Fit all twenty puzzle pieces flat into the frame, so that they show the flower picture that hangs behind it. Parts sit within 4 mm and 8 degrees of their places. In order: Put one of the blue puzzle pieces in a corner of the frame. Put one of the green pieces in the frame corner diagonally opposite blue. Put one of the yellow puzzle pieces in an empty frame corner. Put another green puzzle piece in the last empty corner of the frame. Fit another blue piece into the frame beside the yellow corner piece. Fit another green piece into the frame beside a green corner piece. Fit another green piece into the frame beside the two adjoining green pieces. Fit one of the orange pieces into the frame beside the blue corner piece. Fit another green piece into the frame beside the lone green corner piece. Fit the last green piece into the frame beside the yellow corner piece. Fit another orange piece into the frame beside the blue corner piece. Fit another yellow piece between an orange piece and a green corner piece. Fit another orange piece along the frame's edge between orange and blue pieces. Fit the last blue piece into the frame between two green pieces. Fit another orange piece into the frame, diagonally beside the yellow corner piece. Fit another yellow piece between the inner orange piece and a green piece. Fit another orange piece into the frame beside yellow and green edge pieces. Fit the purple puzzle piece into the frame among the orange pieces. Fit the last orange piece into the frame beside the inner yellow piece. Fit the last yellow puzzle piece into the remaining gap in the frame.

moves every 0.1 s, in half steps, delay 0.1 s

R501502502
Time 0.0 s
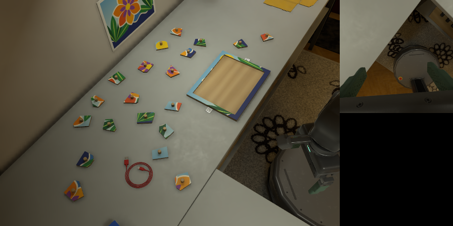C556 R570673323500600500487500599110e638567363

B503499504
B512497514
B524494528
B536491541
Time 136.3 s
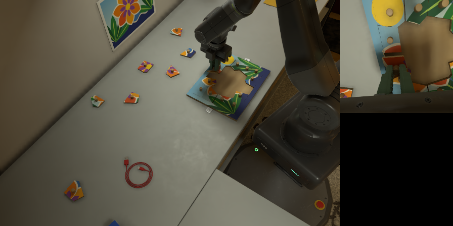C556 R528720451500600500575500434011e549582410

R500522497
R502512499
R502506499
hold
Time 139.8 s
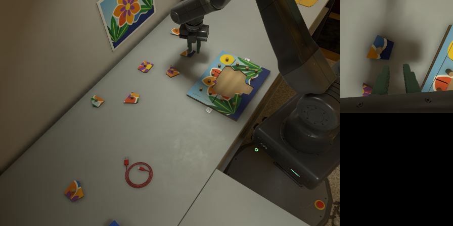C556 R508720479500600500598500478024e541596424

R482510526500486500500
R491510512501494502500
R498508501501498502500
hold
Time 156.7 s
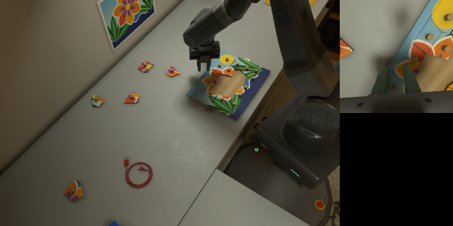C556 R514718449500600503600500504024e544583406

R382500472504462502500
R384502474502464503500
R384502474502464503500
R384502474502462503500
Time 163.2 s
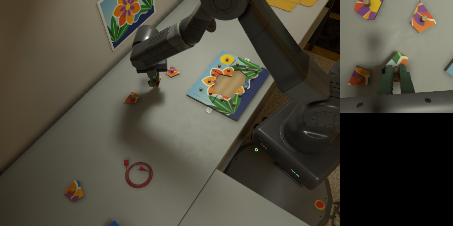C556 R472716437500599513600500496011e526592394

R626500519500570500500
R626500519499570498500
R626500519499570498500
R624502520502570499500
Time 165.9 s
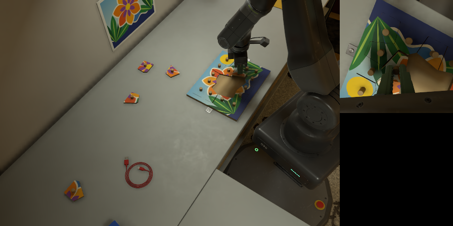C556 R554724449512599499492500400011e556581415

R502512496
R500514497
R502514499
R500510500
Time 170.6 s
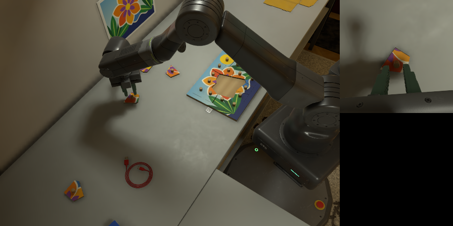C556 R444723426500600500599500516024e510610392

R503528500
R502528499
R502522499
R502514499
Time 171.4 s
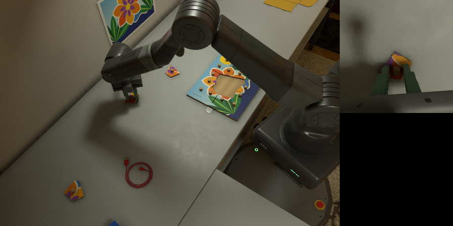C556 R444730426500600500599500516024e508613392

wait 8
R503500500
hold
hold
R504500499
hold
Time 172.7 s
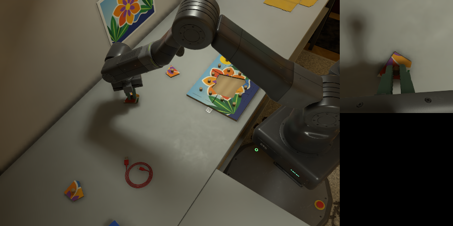C556 R444730426500600500599500516011e508613393

R503498500
R503488500
R503476500
R507462499
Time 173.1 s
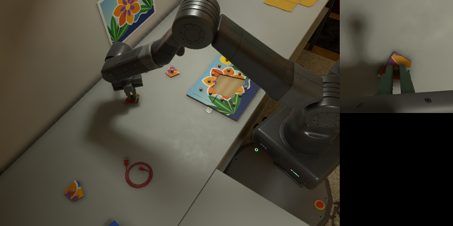C556 R445729427500600500599500516011e508612392

R517454499
R537454499498502501500
R561464501500506500500
R588478503500508500500
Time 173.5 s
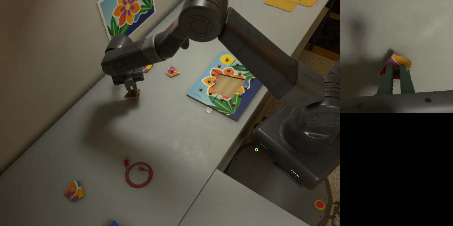C556 R448720426500600500599500516011e513605392

R608492502500510500500
R624500503500512500500
R630502501500512500500
R630500501499512498500
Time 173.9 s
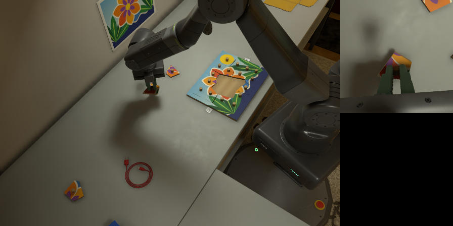C556 R470717427499600500600501508011e525593392

R630500501500512497500
R629502504502512499500
R630502501500512500500
R630502501499512498500
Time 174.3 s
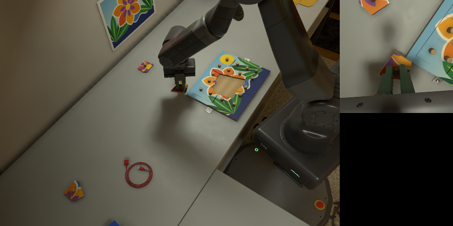C556 R497717427500600500600500499011e537583393

R628502502499512498500
R622502501502510499500
R614502500502510499500
R594506501502508499500
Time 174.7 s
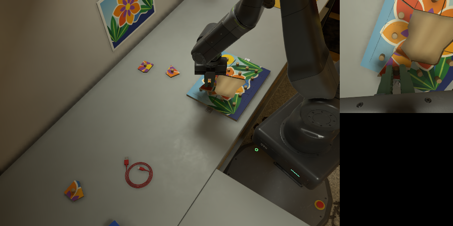C556 R524717428500600500600500491011e550576395

R571514501500506500500
R542526498499504498500
R520532500
R507530499
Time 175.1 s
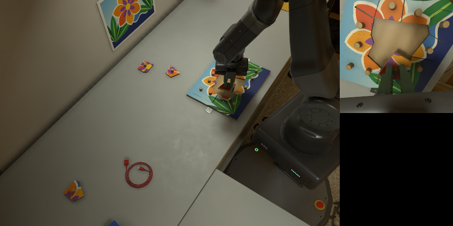C556 R540720428500600500599500486011e554575399

R503524498
R500514497
hold
R502502499501500502500
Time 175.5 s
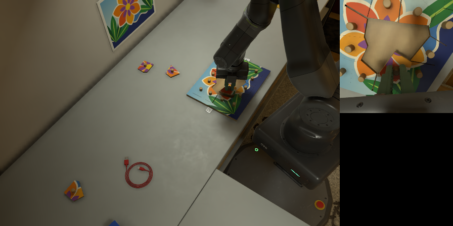C556 R541725428500600499599500486011e550579402

R502502499
hold
hold
hold
R499502498
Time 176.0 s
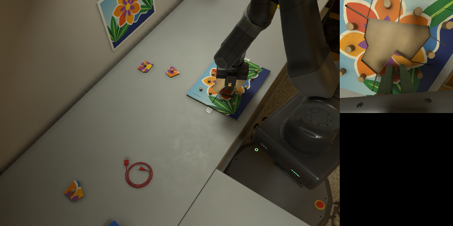C556 R541725428500600500599500486011e550579402

R498502497
hold
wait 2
R502504499
R500508497
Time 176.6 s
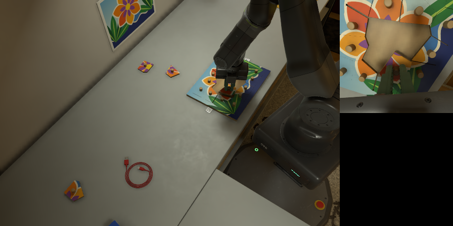C556 R541725428500600500599500486011e549579402

R500512497500502500500
R500514497
R500512497
R502510496
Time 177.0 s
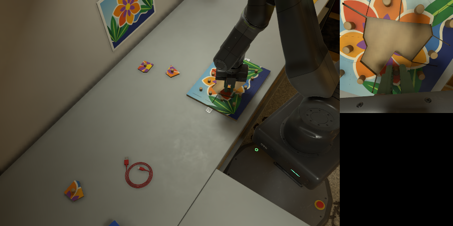C556 R541727428500600500599500485011e548580403

R502510496
R502508496
R500506497
hold
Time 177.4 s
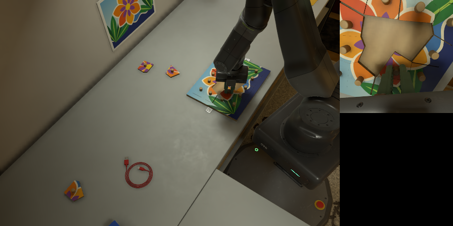C556 R541728427500600500599500485011e546581404

hold
R502502499
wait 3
R499502498500500500513
hold
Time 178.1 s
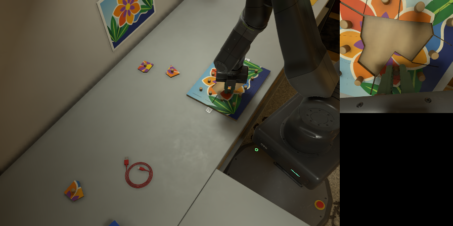C556 R541728427500600500599500485011e546581404

R502502499
R502502499
R502498499
R499490498
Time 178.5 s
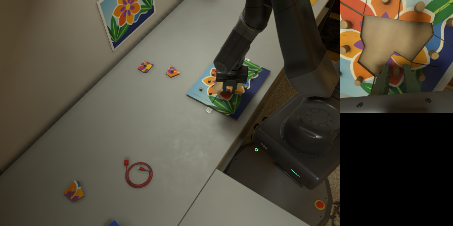C556 R541728427500600500599500485024e546581404

R499480498
R496472501500496500500
R485470509500492500500
R465476520500484500500
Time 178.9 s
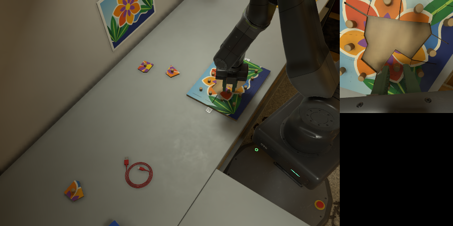C556 R540724427500600500599500486024e550578401

R443484531502476499500
R420494544502466499500
R405500553500458500500
R397502560500454500500
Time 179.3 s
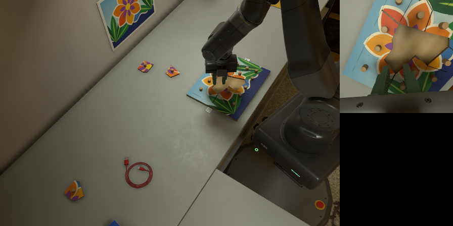C556 R529720434500600500600500504024e549579401

R393502560500454500500
R391502562500454500500
R394502559501454502500
R403502555501458502500
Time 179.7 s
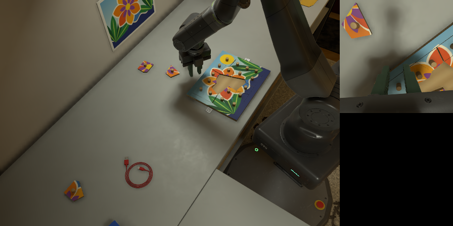C556 R506720448501600500593499537024e539587406

R417504546501464502500
R440510534500474500500
R463514521500482500500
R482512509
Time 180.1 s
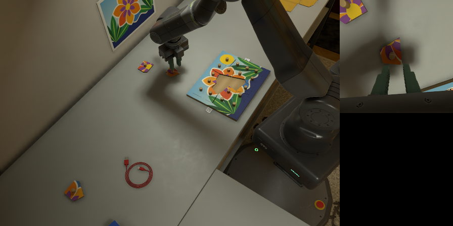C556 R488721458501600500580499560024e530596411

R494510502
R500506500501500502500
hold
R502500499
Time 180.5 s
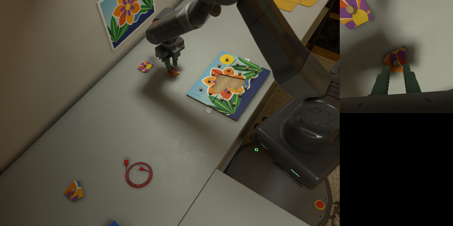C556 R485723459501600500577499563024e528598412

hold
hold
R502510499
R502520499498500501500
R502528499
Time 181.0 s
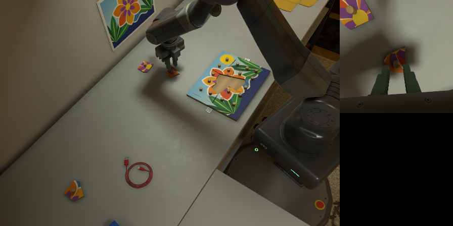C556 R485724459500600500577500563024e528598412

R500528500
R500522500
R502516499
hold
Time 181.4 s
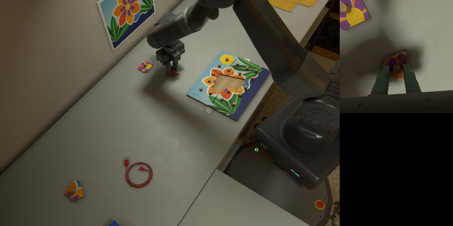C556 R485729459500600499577500563024e526601414

hold
R502500499500500500476
hold
hold
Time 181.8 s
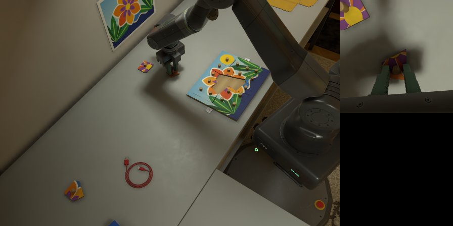C556 R485730459500600499577500563024e526602414

R499502498
hold
hold
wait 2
R502490499
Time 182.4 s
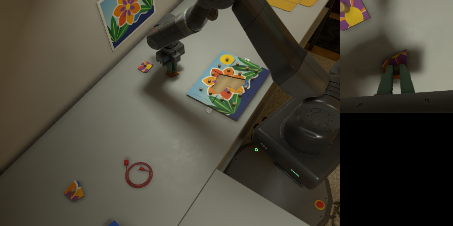C556 R485730459500600499577500563011e526602414

R503478498
R506464498500502500500
R511456494500506500500
R521458488500518500500
